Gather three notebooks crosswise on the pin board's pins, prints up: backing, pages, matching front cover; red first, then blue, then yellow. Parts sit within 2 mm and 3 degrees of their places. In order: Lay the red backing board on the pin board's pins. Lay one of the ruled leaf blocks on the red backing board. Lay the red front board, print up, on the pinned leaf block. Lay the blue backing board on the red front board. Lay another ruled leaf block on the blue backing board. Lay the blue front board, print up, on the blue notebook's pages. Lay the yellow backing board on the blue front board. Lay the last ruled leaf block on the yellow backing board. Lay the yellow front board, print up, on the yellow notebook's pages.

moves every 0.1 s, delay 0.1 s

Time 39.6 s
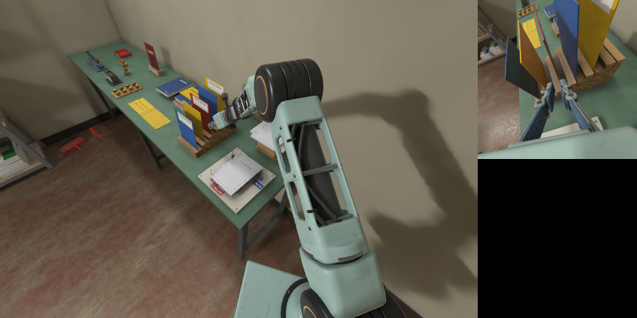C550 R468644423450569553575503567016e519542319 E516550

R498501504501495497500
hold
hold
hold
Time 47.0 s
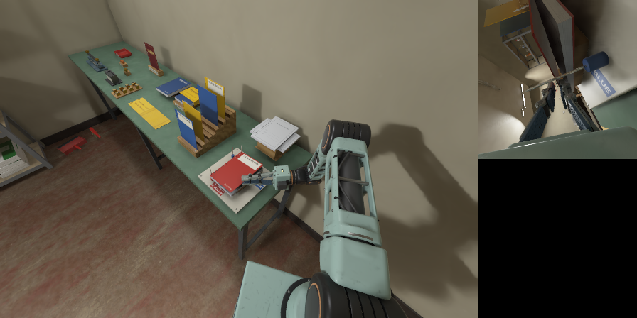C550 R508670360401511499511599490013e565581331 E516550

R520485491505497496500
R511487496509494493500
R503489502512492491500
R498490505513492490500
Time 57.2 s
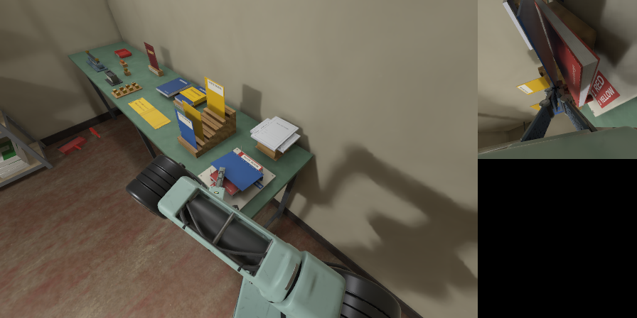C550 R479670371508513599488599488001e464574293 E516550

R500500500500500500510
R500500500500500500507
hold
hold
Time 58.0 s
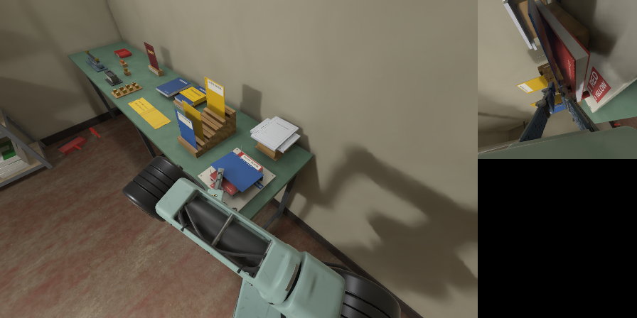C550 R477670367508513599488599488013e463574291 E516550

R491489483493498500500
R497494495487496500500e511463499
R502498504483495501500
R505498507482494500500
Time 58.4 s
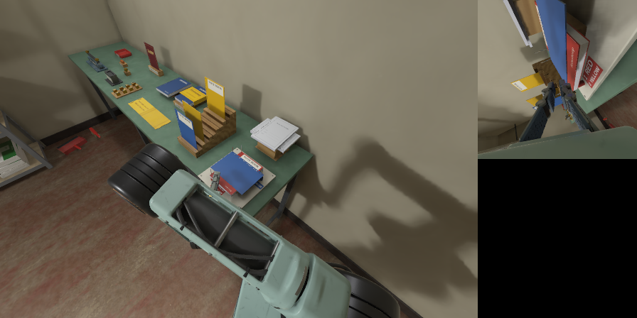C550 R475666361503527596489596473013e465562288 E516550

R505498508482493500500
R506497508483492499500
R508495508483491499500
R510494509484489498500
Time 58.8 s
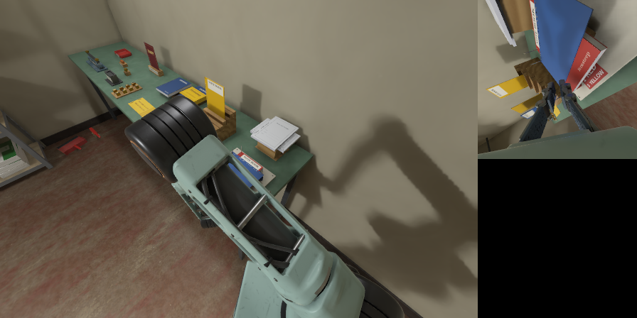C550 R477665365494551586494586449013e477545293 E516550

R513492510486488497500
R515490510489486496500
R518487511493484496500
R520485512497482496500
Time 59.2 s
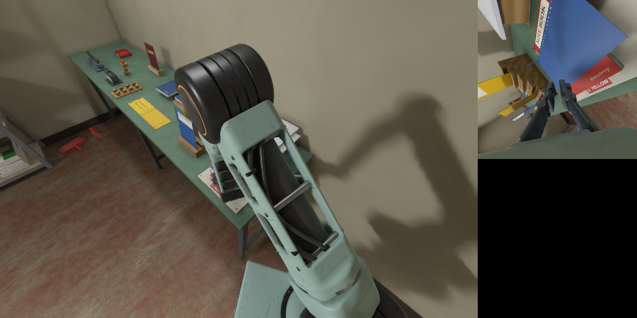C550 R482662369484565574507576435013e495531298 E516550

R523486512501482496500
R527487512505483497500e537495514
R533490513509483500500e537503520
R539493513511484503500e541512526
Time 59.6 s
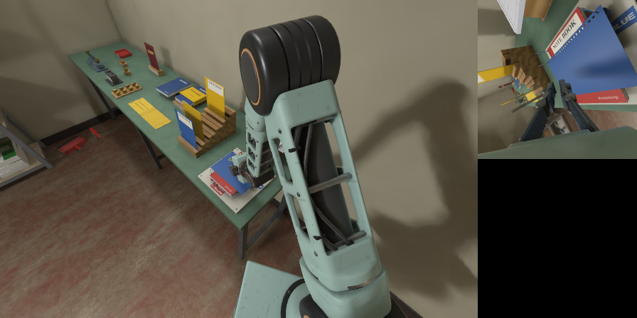C550 R494655375467565569530576443013e513525303 E516550

R543497512512487506500e544521531
R546499513513489509500e547530535
R547502512513490510500e549538534
R548505511513491511500e551544531
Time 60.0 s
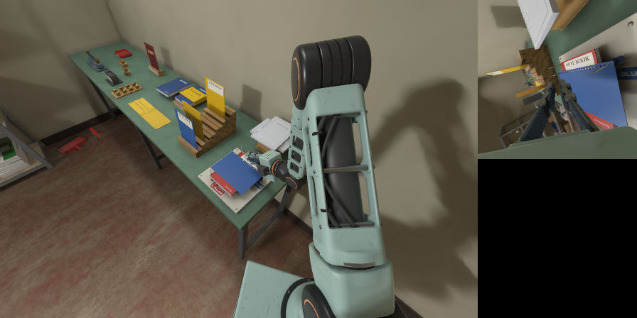C550 R513654381449548571531588463013e531533315 E516550

R549506510513492512500e552550527
R549507510513493513500e552553521
R547507510512494513500e552554513
R544507509512496513500e546552507
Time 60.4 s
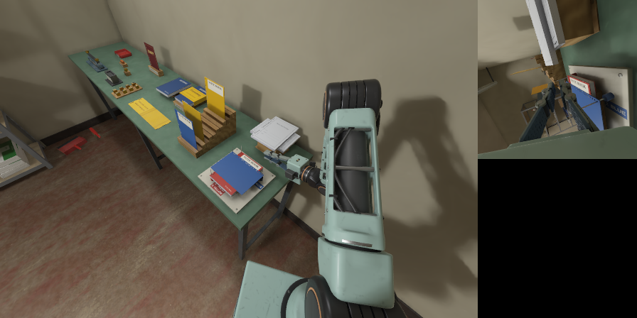C550 R535657385434524571518597484013e553554327 E516550

R539507507511497512500
R534507506509497510500
R524504504506498507500
R511501502
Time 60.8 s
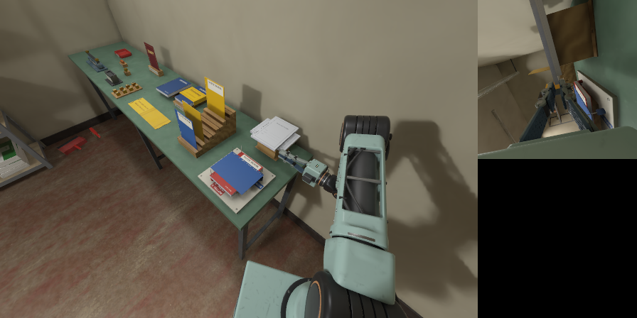C550 R551660388428502569502600499013e571575328 E516550

R502500501
hold
hold
hold
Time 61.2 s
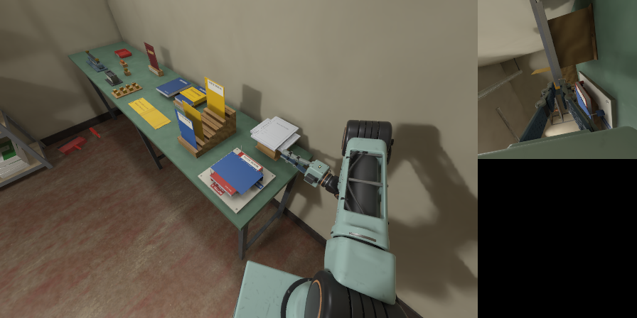C550 R553660388428500569500600500013e574578328 E516550

R496500504500501500523
R492500508
R488500511
R487500514501500499500
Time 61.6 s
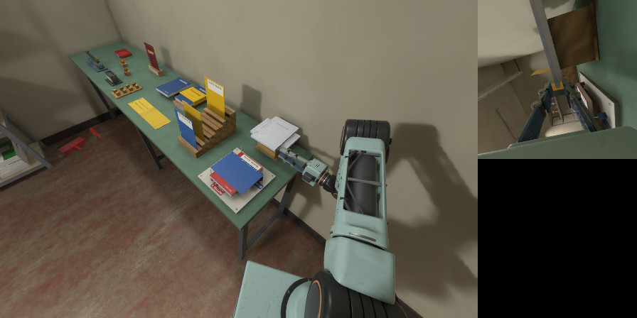C550 R550660391428500570500600500033e573578328 E516550

R485500516
R484500515
R490500509
hold
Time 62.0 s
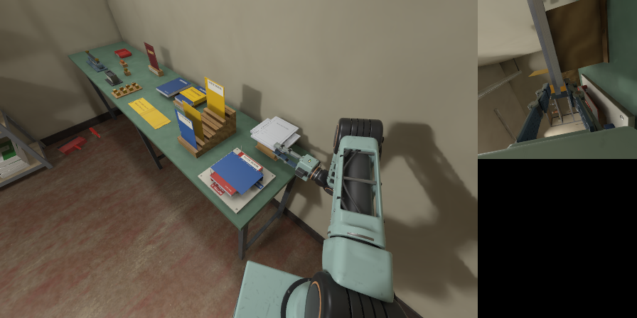C550 R544660397428500569501600501036e570578329 E516550

hold
R500500500
R500500500500500500464
hold
hold
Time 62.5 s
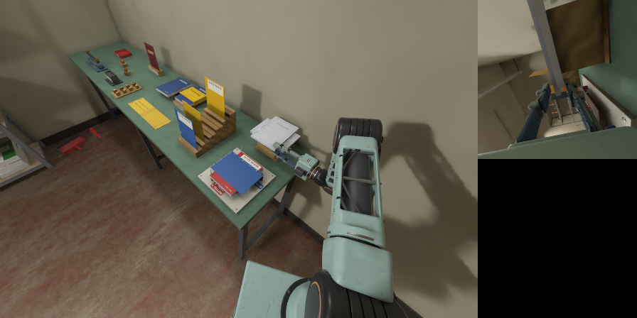C550 R544660397428500570501600501034e569578330 E516550

hold
hold
R500502500
R499500500499500500500
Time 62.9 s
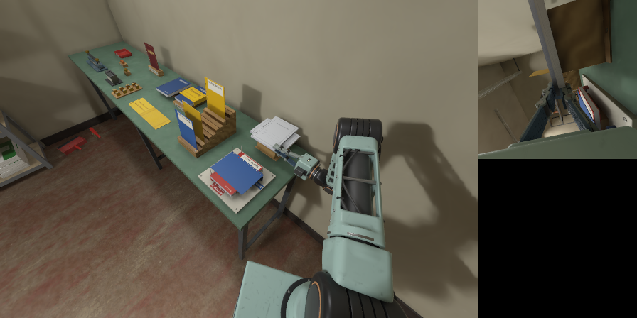C550 R544659397428500570501600501012e569578330 E516550

R491489503497502500500
R481477506494504501500e480466500
R468470510491507502500
R460471513490508502500
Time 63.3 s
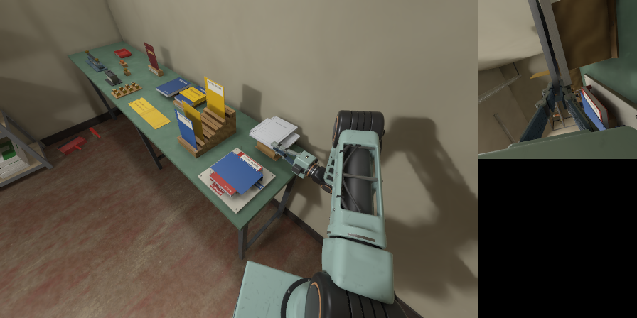C550 R539655398431503572500600495012e565570329 E516550

R456472514489510503500
R455472515488510503500
R457473514489511503500e464457483
R459474514490512503500
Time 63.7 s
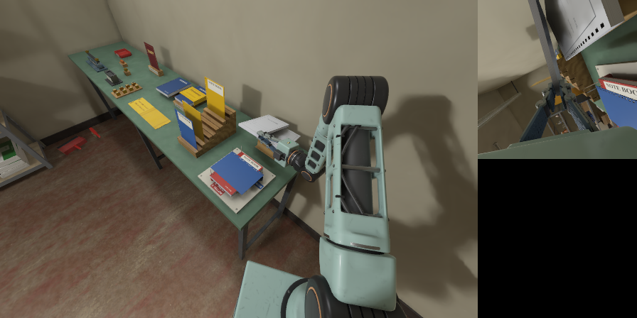C550 R522643404443516580494597477012e551548325 E516550

R462476513491514503500
R467477513492515504500
R473480512493515504500
R478482511495516503500
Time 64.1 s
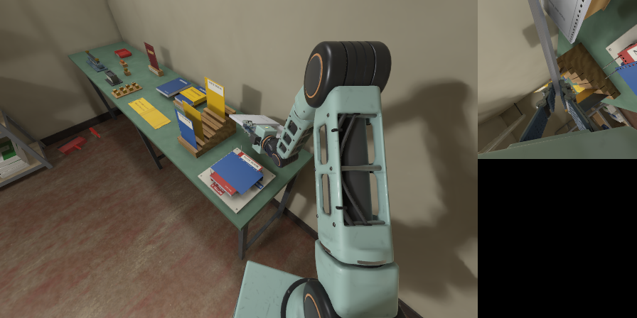C550 R505633410460527587483591463012e537533315 E516550

R485485510498517503500e467490486
R492489508500518503500
R499493506502518502500
R502497503504518500500
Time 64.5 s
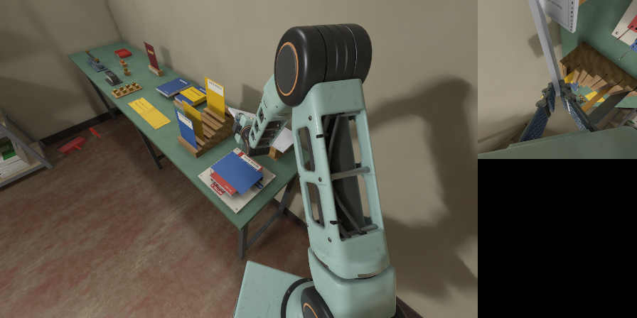C550 R498627414482532593468588464012e523527309 E516550

R499503497504518498500
R494507492504518497500
R490511487504518495500
R487514484504517493500
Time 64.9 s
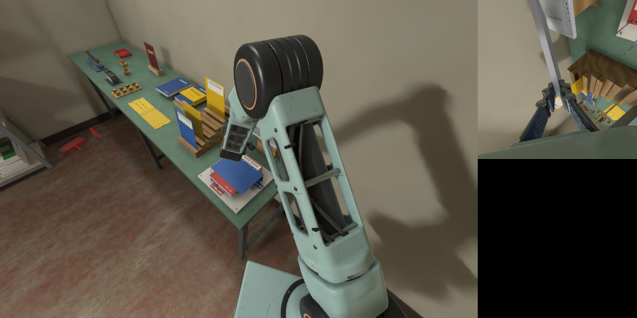C550 R496627413509528595461589477012e509531307 E516550

R483517480504516491500
R480520477504516490500
R477522474503515489500
R475524472503515489500
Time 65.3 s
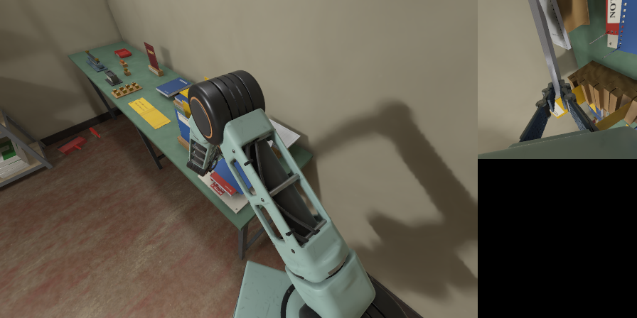C550 R489635404536521591468594491012e492544307 E516550

R474524470503514488500
R473525469502513488500
R473525470502512488500
R474524472501511488500
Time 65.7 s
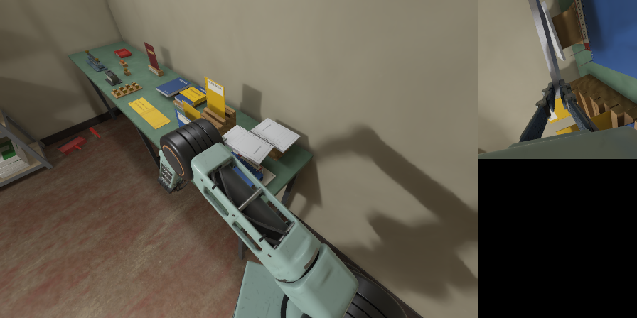C550 R478646391559511580483599499012e477566306 E516550

R476521475501509490500
R480517479501506492500
R489509488501503495500
R497502497
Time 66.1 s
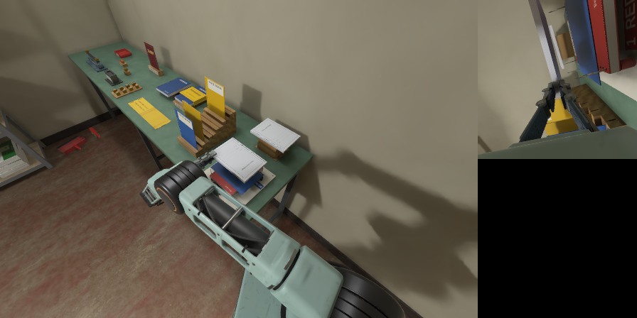C550 R468655380572501570497600502012e468590300 E516550

hold
R500499500500500499500
R500499500
R500499500499500498500
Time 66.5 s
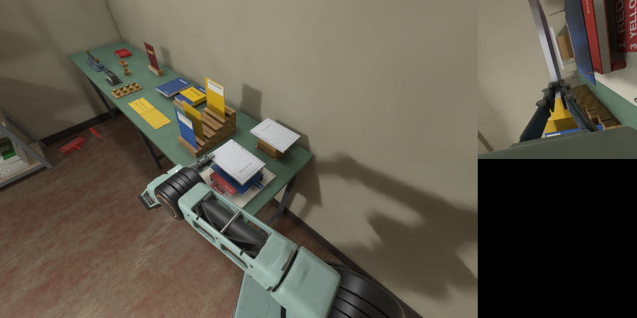C550 R467656379572499569499600502012e468593300 E516550

hold
hold
hold
R501505500499501498500
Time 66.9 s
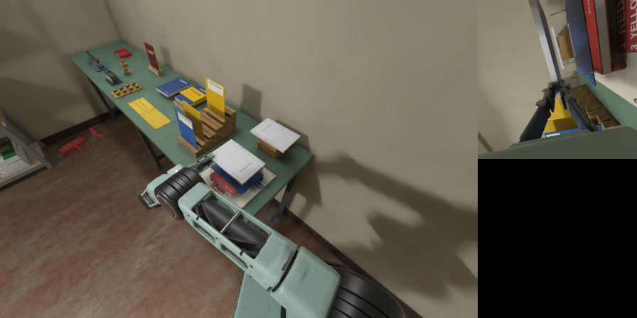C550 R467656379572499569499600502012e468593300 E516550

R501510499499502497500
R501511499499501497500
R500508500
R500509500
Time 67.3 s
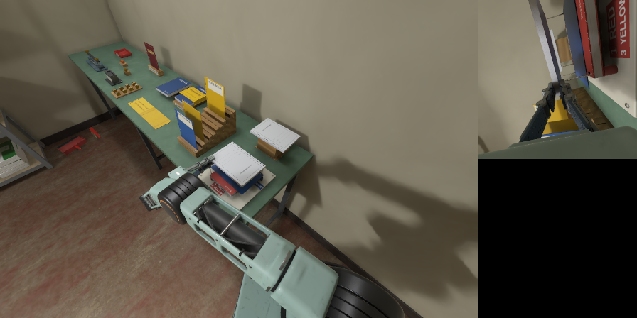C550 R467660379573499568502600500012e468598299 E516550

R500510500
R500507500
hold
hold
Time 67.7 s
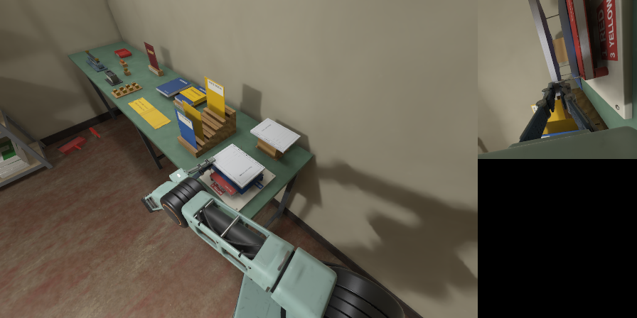C550 R467663379573499568502600500012e468602299 E516550

R500507500499500500500
R500514500498500501500
R501516500498499501500
R501512500498499501500
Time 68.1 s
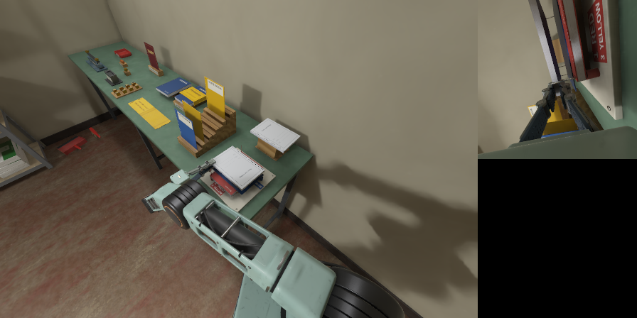C550 R467667379573501568500600498012e469604299 E516550

R501508500
hold
R500500500
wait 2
R500500500500501500510
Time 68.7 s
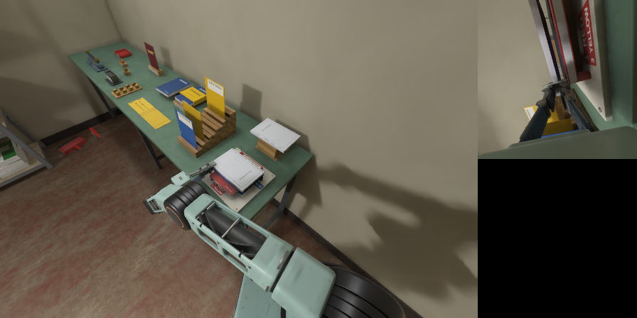C550 R467670379573503568498600497012e469606299 E516550

R500499500500501500504
hold
R501501500
R496500496
